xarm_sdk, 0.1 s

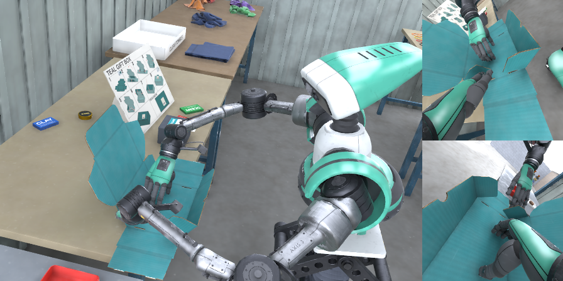R 541 -16 817, 1 1 -100, 13 99 1, 79, tips 15 0 124, 21 93 125, 4 94 125, -13 95 122, -28 95 107. L 548 223 844, -4 12 -99, -31 94 12, 28, tips 55 -104 74, 26 -143 97, 3 -150 106, -17 -142 101, -40 -122 85. Base. Camera 306 1053 1683, 8 -86 -50, -98 -17 12
right.set_servo_cartesian([541.0, -16.5, 816.8, 179.2, 0.5, 172.6])
right.set_gripper_position(702)
right.move_thumb(14.9, -0.4, 124.2)
right.move_index(21.1, 93.5, 125.0)
right.move_middle(3.6, 94.3, 125.2)
right.move_ring(-12.6, 94.6, 121.8)
right.move_little(-27.6, 95.0, 107.0)
left.set_servo_cartesian([548.2, 222.9, 844.2, 173.0, 0.1, -161.6])
left.set_gripper_position(247)
left.move_thumb(55.4, -103.9, 74.0)
left.move_index(26.5, -143.5, 96.9)
left.move_middle(3.2, -150.1, 106.3)
left.move_ring(-17.1, -142.0, 101.2)
left.move_little(-39.7, -122.5, 85.2)
base.move(0.0, 0.0, 0.0)

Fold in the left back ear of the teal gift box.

right.set_servo_cartesian([540.3, -18.8, 807.6, 179.5, 0.1, 172.4])
right.set_gripper_position(680)
right.move_thumb(15.9, 2.5, 124.4)
right.move_middle(3.0, 94.1, 126.0)
right.move_little(-27.5, 95.1, 107.3)
left.set_servo_cartesian([539.1, 187.4, 836.9, 172.0, -0.1, -157.6])
left.set_gripper_position(253)
left.move_thumb(55.2, -103.8, 74.0)
left.move_index(26.8, -143.7, 96.6)
left.move_middle(4.2, -153.4, 101.6)
left.move_ring(-17.4, -144.9, 97.4)
base.move(0.1, -0.1, 0.0)
